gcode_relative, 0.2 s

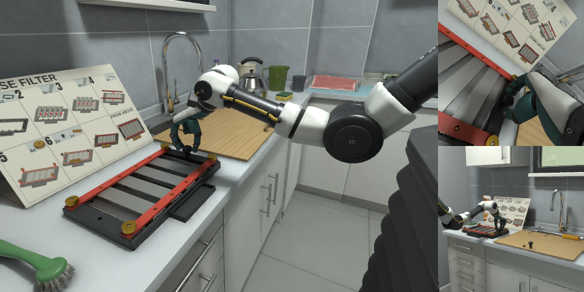R 625 -258 54, 3 1 -100, 100 -8 3, 36, tips 15 22 124, 24 72 125, 6 73 125, -10 40 60, -22 40 54. Base. Camera 271 295 359, 37 -82 -43, -91 -40 -2

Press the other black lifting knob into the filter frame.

G91 G1 X-0.1 Y-0.4 Z11.8 A0.0 B0.0 C0.0 S35.1
M100 (index) -1.0 -0.9 0.0
M100 (little) 0.5 -0.5 2.2
